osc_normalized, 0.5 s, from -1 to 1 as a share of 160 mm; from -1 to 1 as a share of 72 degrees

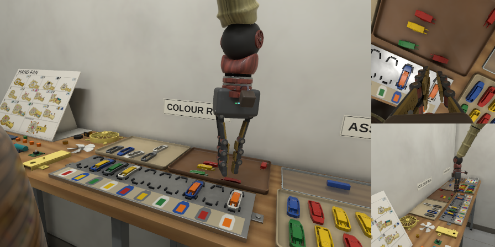R 553 -175 65, -1 0 -100, 46 -89 0, 16. Base. Camera 85 -257 267, 90 38 -22, 40 -92 4

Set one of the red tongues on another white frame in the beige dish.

[0.524, 0.350, -0.050, 0.000, -0.002, 0.683, 0.76, 0.000, 0.000, 0.000]
